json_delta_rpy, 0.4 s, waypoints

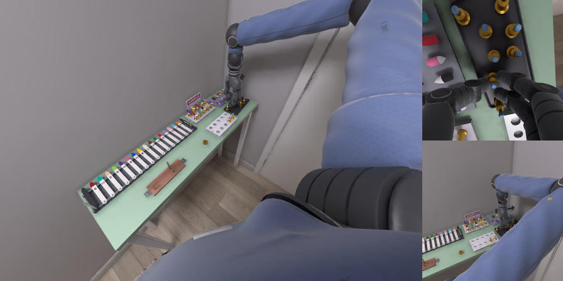R 766 -475 36, -3 -2 -100, -98 -17 3, 7, tips 0 -16 177, 15 15 178, -15 13 178. Base. Camera 126 -39 572, 58 -27 -77, -42 -91 0

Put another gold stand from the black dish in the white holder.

{"arm": {"position": {"x": 0.3, "y": -0.3, "z": -0.4}, "grip": 0.00, "thumb": {"thumb_x": 0.0, "thumb_y": 5.6, "thumb_z": -1.7}, "index": {"index_x": 0.0, "index_y": -2.7, "index_z": -0.2}, "middle": {"middle_x": 0.0, "middle_y": -4.0, "middle_z": -0.9}}, "base": {"forward": -0.1, "left": 0.3, "turn_left": 0.0}}
